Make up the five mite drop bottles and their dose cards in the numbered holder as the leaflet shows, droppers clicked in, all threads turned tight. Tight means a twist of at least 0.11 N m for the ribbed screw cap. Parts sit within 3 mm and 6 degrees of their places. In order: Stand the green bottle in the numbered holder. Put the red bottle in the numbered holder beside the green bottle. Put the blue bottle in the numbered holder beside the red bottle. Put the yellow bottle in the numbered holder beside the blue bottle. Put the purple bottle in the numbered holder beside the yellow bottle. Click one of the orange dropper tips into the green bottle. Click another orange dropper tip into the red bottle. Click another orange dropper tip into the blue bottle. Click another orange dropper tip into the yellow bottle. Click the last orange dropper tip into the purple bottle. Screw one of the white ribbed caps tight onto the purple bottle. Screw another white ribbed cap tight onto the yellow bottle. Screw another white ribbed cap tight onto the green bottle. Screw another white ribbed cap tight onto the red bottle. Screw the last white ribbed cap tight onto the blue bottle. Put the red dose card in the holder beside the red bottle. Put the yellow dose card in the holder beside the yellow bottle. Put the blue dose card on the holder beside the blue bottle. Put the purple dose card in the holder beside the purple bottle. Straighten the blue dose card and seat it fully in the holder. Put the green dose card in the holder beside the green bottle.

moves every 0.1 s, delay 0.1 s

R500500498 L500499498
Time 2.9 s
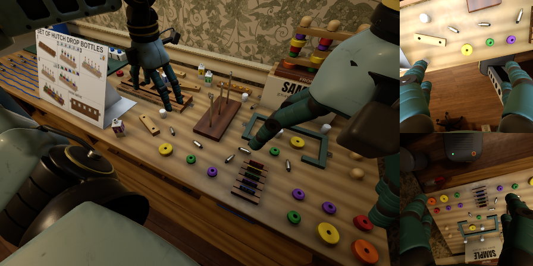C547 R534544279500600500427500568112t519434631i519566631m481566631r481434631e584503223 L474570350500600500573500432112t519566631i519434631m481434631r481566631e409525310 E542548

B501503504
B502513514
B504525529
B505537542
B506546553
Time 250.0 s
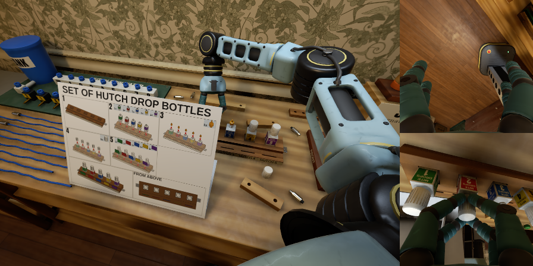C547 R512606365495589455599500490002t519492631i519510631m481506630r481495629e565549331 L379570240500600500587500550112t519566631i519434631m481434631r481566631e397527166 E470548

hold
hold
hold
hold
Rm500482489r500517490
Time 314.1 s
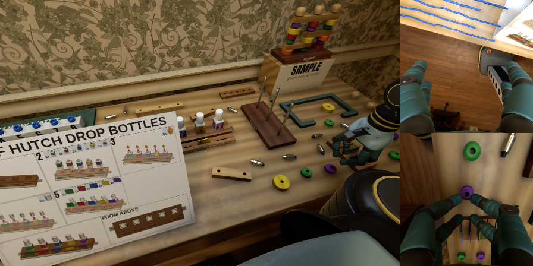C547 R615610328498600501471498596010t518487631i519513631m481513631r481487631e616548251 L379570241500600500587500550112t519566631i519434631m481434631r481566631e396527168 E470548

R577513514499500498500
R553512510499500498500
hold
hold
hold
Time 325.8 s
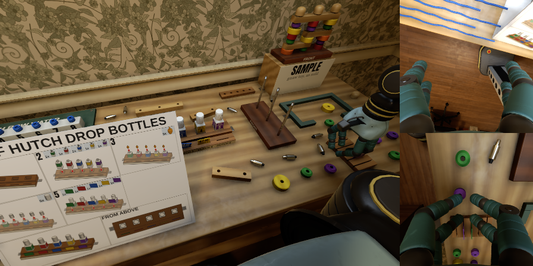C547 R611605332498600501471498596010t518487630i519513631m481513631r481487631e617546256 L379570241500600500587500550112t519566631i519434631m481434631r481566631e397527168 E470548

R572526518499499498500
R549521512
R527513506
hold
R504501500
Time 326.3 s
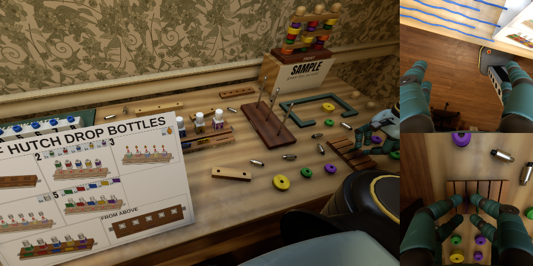C547 R632612337498600500470500596010t518487630i519513631m481513631r481487631e618548263 L379570241500600500587500550112t519566631i519434631m481434631r481566631e396527167 E470548

hold
hold
R500503499500501499500
R500507498
R500512497
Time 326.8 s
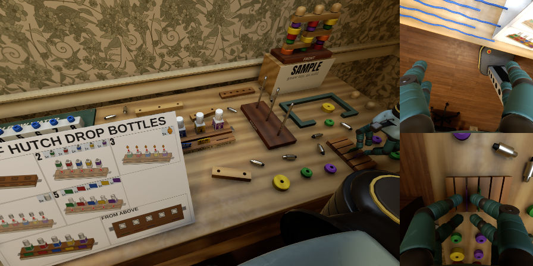C547 R633613337500600500471500596010t518487630i519513631m481513631r481487631e618548263 L379570241500600500587500550112t519566631i519434631m481434631r481566631e396527167 E470548

R500515498500500499500
R500515499
R500513499t500503500i500496500m500496500r500505500
R499509501
R499506502t500503500m500496500
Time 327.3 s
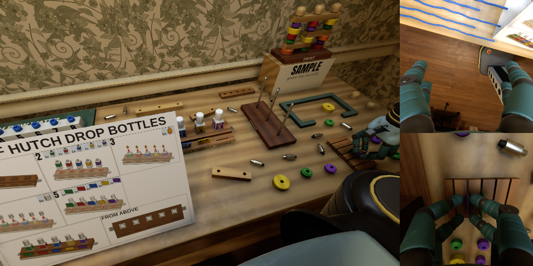C547 R633619337501600500471500596005t518489630i519511631m481511631r481490631e618549263 L379570241500600500587500550112t519566631i519434631m481434631r481566631e396527167 E470548

Rt500504500i500496500m500496500r500505500
Ri500496500m500496500r500505500
Rt500504500m500498500r500500501
Rt501500500i500499500m500498499r500502499
Rt500503498i500494497m500493496r500507496
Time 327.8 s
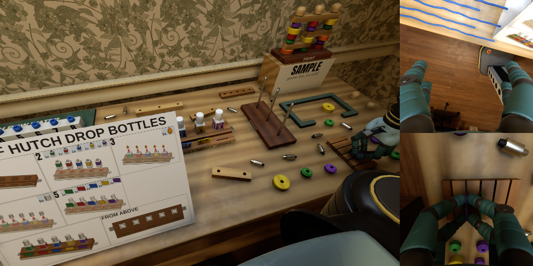C547 R633620337501600500471500596000t518492631i519508631m481508631r481492632e618549264 L379570241500600500587500550112t519566631i519434631m481434631r481566631e397527167 E470548

Rt500505497i500491495m500490495r500512494
Rr500510495
hold
R499499499i500493497
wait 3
R493486497
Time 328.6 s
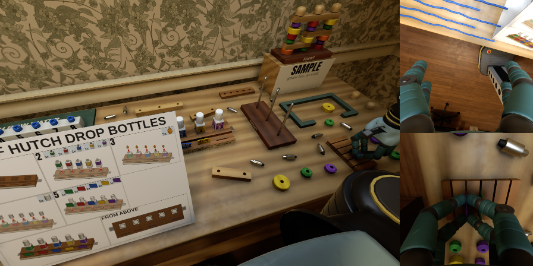C547 R633620337501600500471500596000t518493630i519507630m481507631r481494631e618549264 L379570241500600500587500550112t519566631i519434631m481434631r481566631e396527167 E470548

R484473494
R462466488501500500500e499495479
R439468483501500501500
R421475481502501501500
R411482481
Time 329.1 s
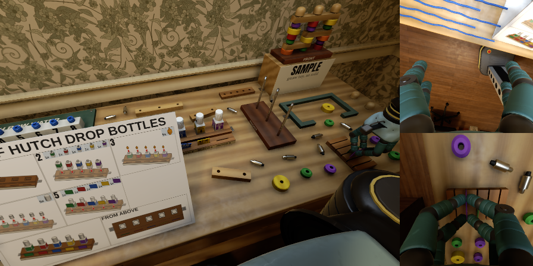C547 R621611334501600501471499596000t518493630i519507630m481507631r481494631e617547257 L379571241500600500587500550112t519566631i519434631m481434631r481566631e396527167 E470548

R406488486e500499498
R404492491501500502500
R404496497
R404498503501500502500
R405500510
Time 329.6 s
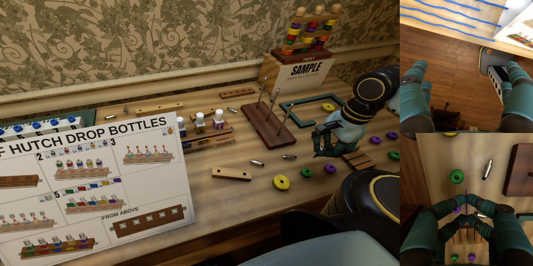C547 R585606331501600504472497596000t518493630i519507630m481507631r481494631e618546262 L379570241500600500587500550112t519566631i519434631m481434631r481566631e397527168 E470548

R405502517501500502500
R407504524501500502500
R408505529501501502500
R410507535502501502500
R413509539
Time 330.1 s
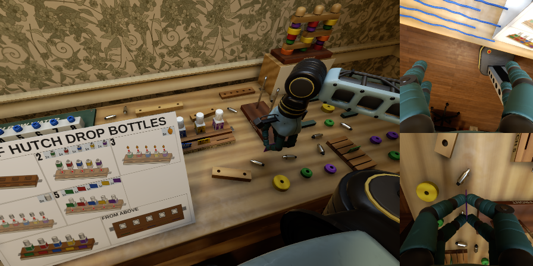C547 R550607339501600504473496596000t518493630i519507630m481507631r481494631e610551296 L379570241500600500587500550112t519566631i519434631m481434631r481566631e397527167 E470548

R422513540
R434516536502500502500e449518555
R455513525e464511534
R475508514e481504517
R490503505502500501500
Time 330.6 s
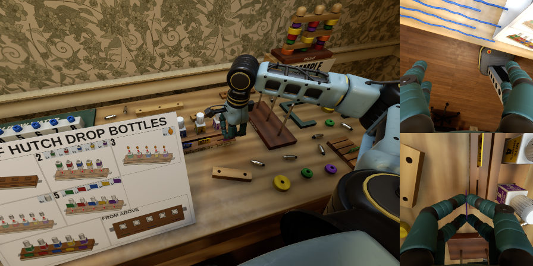C547 R525612353500600505473495596000t518493630i519507630m481507631r481494631e594558317 L379570240500600500587500550112t519566631i519434631m481434631r481566631e397527167 E470548

hold
hold
hold
R500504504501501501500
R500507507502501501500
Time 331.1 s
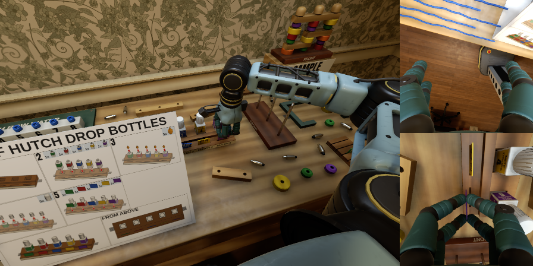C547 R523613354499600507473493596000t518493630i519507630m481507631r481494631e593557318 L379570241500600500587500550112t519566631i519434631m481434631r481566631e397527167 E470548

R500509507
R501509504
R500508501
R500508500
R500509501
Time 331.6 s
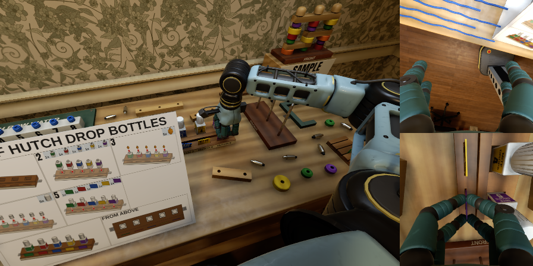C547 R523616356498600508474492596000t518493630i519507630m481507631r481494631e592558318 L379570241500600500587500550112t519566631i519434631m481434631r481566631e397527167 E470548

R500510502
R500508502
R500505501
hold
hold
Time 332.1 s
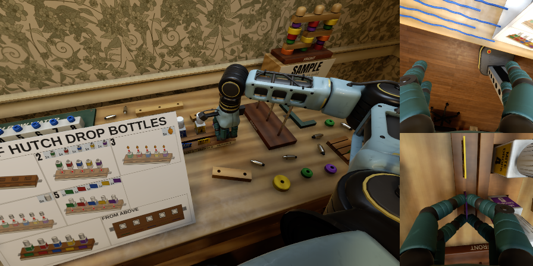C547 R522619357498600508474492596000t518493630i519507630m481507631r481494631e592559318 L379570241500600500587500550112t519566631i519434631m481434631r481566631e397527167 E470548

hold
R501500499
Rt500503499i500494497m500493497r500507497
Rt500501500i500498499m500498499r500502499
R501500499t500499500i500501500m500501500r500499500
Rt500497500i500503500m500503500r500497500
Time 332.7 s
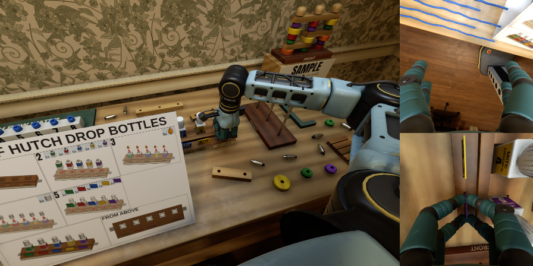C547 R522619357498600508474491596000t518492630i519508630m481508631r481493631e592559318 L379570241500600500587500550112t519566631i519434631m481434631r481566631e397527167 E470548

Ri500502500r500498500
hold
Ri500501500m500501500r500497500
Ri500502500m500501500
Rt500499501
Rm500501500
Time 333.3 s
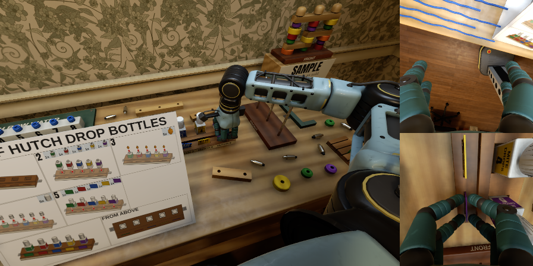C547 R523619357498600508474491596005t518489630i519511630m481511631r481489631e592559318 L379570241500600500587500550112t519566631i519434631m481434631r481566631e397527167 E470548

Rr500499500
Rt500499500
hold
R500497499
R500487499
R498473498500500501500t500498500i500503500m500502500r500498500
R490456496499500504500
R477445493498499507500
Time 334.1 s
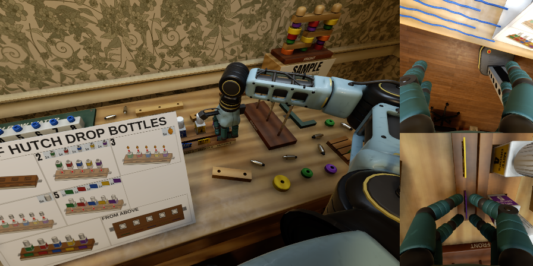C547 R522615357498600508474491596009t518487631i519513630m481512631r481487631e592558318 L379570241500600500587500550112t519566631i519434631m481434631r481566631e397527167 E470548

R459449488497499510500
R443463483496498513500e474495518
R433487480495498515500
R431508479495498516500
R443528482496498514500
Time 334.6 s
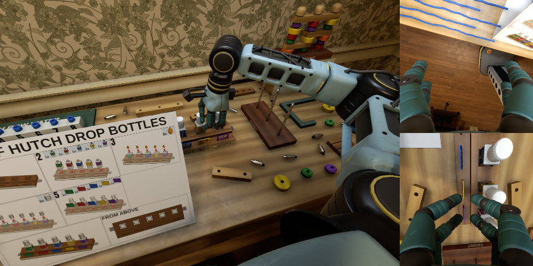C547 R504600352483599504474491596012t518486631i519514630m481514631r481486631e583557324 L379570241500600500587500550112t519566631i519434631m481434631r481566631e397527167 E470548

R459538486497499512500
R477532491498499508500
R490520495
hold
hold
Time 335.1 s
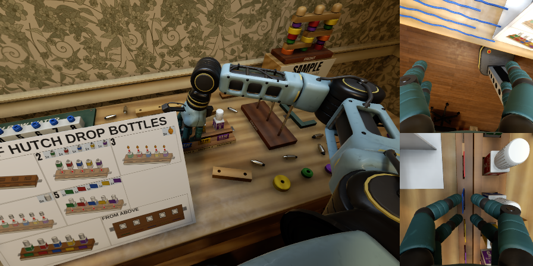C547 R490611348472596500473492596012t518486631i519514630m481514631r481486631e579561326 L379570240500600500587500550112t519566631i519434631m481434631r481566631e397527167 E470548

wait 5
R501500500
hold
hold
hold
R502502497504501501500t500501499i500498499m500498499r500503499
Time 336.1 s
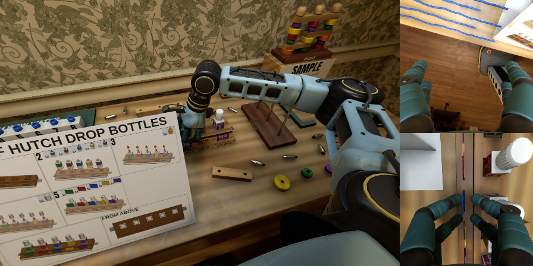C547 R490611348471596500473492596012t518486631i519514630m481514631r481486631e579562326 L379570241500600500587500550112t519566631i519434631m481434631r481566631e397527167 E470548

R502505494508501501500t500505498i500493498m500493497r500508497
R502510494508501500500t500506498i500491497m500491497r500510496
R502514496
R502515498t500498501i500502501m500502501r500498501
R501514499t500500502i500501503m500501503r500499503
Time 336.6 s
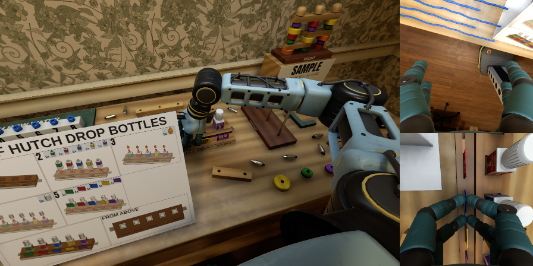C547 R490615347471595508474484595000t518491629i519507628m481507629r481493628e581563325 L379570241500600500587500550112t519566631i519434631m481434631r481566631e397527167 E470548

R501510499
R501506499t500503501i500499502m500498502r500501502
Rt500504500i500496500m500496500r500504500
Rt500505500i500495500m500498500r500502500
Rt500502499i500495498m500494498r500505498
Rt500505497i500491495m500489495r500510495
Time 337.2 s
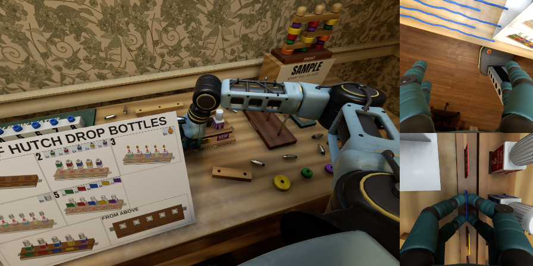C547 R490618347471595508474484595000t518493632i519508632m481508632r481492632e581563325 L379570241500600500587500550112t519566631i519434631m481434631r481566631e397527167 E470548

Ri500490495
hold
Ri500492496
R501499500499500500500m500491495
R502498500498500500500
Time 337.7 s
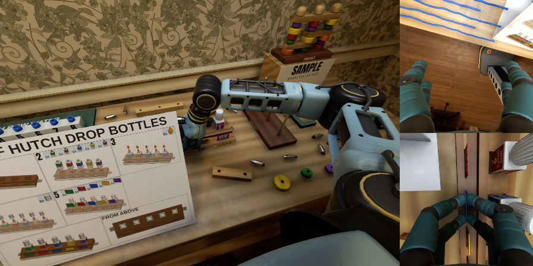C547 R490618347471595508474484595000t518493631i519507631m481507631r481493631e581563325 L379570241500600500587500550112t519566631i519434631m481434631r481566631e397527167 E470548

R501497501497500497500
R501496501497500494500
R500497502496501492500
R499498501496501492500
R500499501497501494500
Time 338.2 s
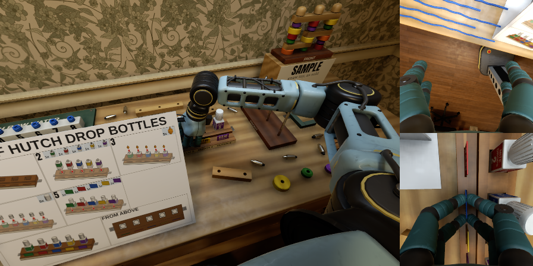C547 R491617347477597504474490596000t518493630i519507631m481507631r481493631e577563327 L379570241500600500587500550112t519566631i519434631m481434631r481566631e397527167 E470548

R500499500499500496500
hold
hold
hold
R500501499501501495500
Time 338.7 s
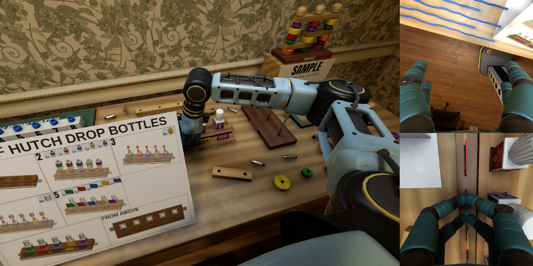C547 R491617347481598502474493596000t518493630i519507631m481507631r481494631e575563327 L379570241500600500587500550112t519566631i519434631m481434631r481566631e397527167 E470548

R498502499503501491500
R496503499504501487500
R495504498504501487500
R496504499503501490500e479497506
hold
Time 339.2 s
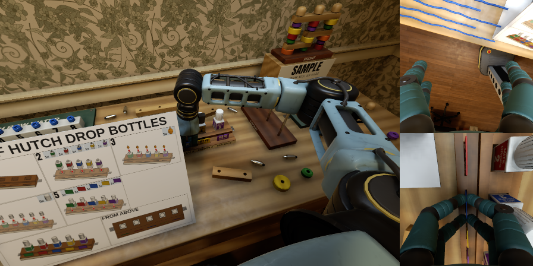C547 R490618347494600506474493596000t518493630i519507631m481507631r481494631e568563330 L379570241500600500587500550112t519566631i519434631m481434631r481566631e397527167 E470548

R500503500501500497500
hold
hold
hold
Rt500503498i500494497m500493497r500506497
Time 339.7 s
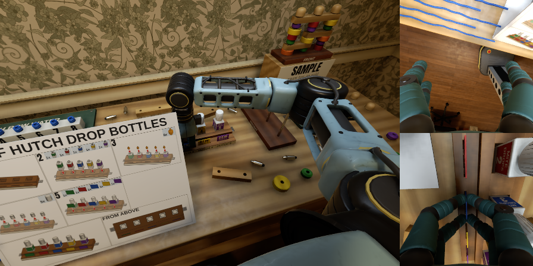C547 R489620347498600507474493596000t518493630i519507631m481507631r481494631e566563331 L379571241500600500587500550112t519566631i519434631m481434631r481566631e397527167 E470548

Rt500501499i500498499m500498499r500502499
Rt500499500i500501500m500501500r500499500
Rt500497500i500503500m500503500r500497500
Rt500497500i500503500m500503500r500497500
hold
Ri500502500m500502500r500498500
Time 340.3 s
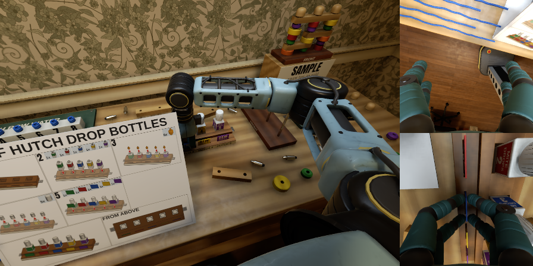C547 R489620347498600507474493596004t518490630i519510631m481510631r481490631e566563330 L379571241500600500587500550112t519566631i519434631m481434631r481566631e397527167 E470548

Rt500499501r500498500
hold
Ri500501500
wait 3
R506486497
R514473494t500499500i500501500m500501500r500499500
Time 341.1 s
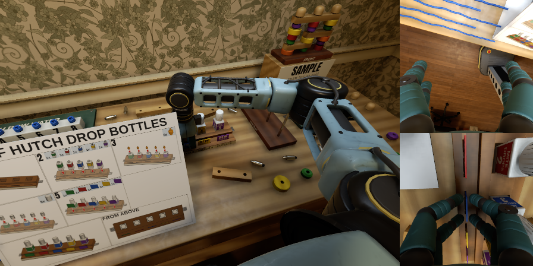C547 R489619347498600507474493596007t518488631i519512631m481512631r481488631e566563330 L379571241500600500587500550112t519566631i519434631m481434631r481566631e397527167 E470548

R536467486
R558469477499499499500m500501500
R577476472t500499500m500501500
R588483470498499499500
R592489472
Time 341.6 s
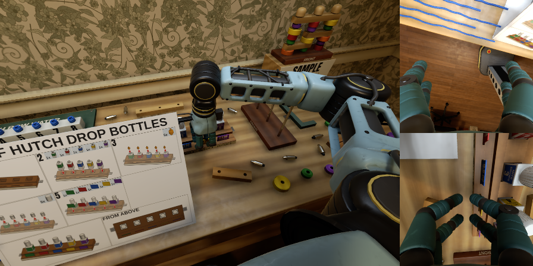C547 R510608340497600507473493596009t518487631i519513631m481513631r481487631e587558322 L379571240500600500587500550112t519566631i519434631m481434631r481566631e397527167 E470548

R594492474498500499500
R595494478497500498500e569481419
R595496482e559483410
R596498486
R596499490498500499500
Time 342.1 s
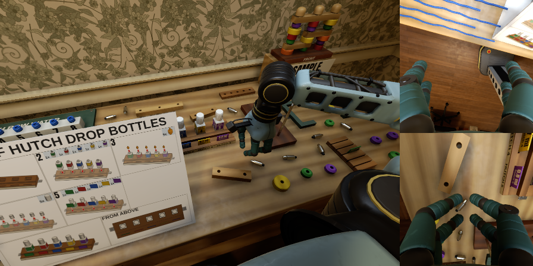C547 R546606332498600505472495596009t518487631i519513631m481513631r481487631e613551291 L379570241500600500587500550112t519566631i519434631m481434631r481566631e397527167 E470548

R597500494
R597501498498499499500e510492425
R598502503e503495441
R598503507499499498500e500498456
R598505512499500498500e499499473
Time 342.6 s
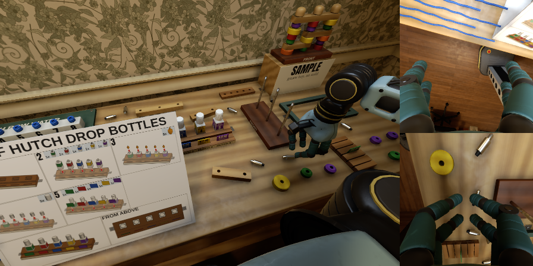C547 R583606332498600503471497596009t518487631i519513631m481513631r481487631e618547262 L379570241500600500587500550112t519566631i519434631m481434631r481566631e397527168 E470548

R597506515499500498500e499499489
R596508519499500498500e500500504
R594510522499499498500e501503515
R586513523
R573515522499499498500
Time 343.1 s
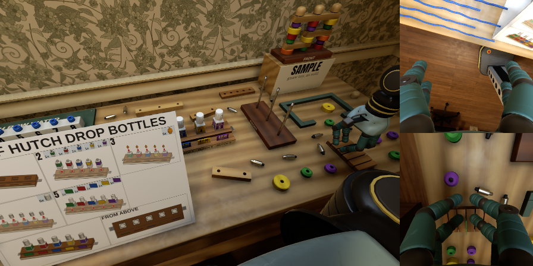C547 R619610339498600501471499596009t518487631i519513631m481513631r481487631e618548263 L379570241500600500587500550112t519566631i519434631m481434631r481566631e397527167 E470548

R550513515
R528508508
hold
hold
R501499500
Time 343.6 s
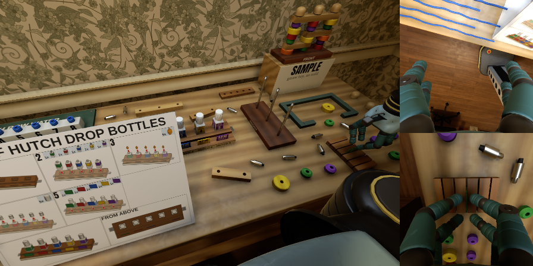C547 R631613343499600500470500595009t518487631i519513631m481513631r481487631e618549268 L379570241500600500587500550112t519566631i519434631m481434631r481566631e396527167 E470548

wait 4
R499499499
hold
hold
hold
R499503499
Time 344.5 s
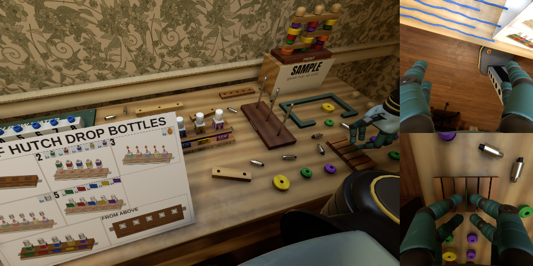C547 R631613343500600500470500595009t518487631i519513631m481513631r481487631e618549268 L379570241500600500587500550112t519566631i519434631m481434631r481566631e396527167 E470548

R498507499
R498512499
R499514499
R500515499
R500513499t500505500i500496500m500495500r500504500
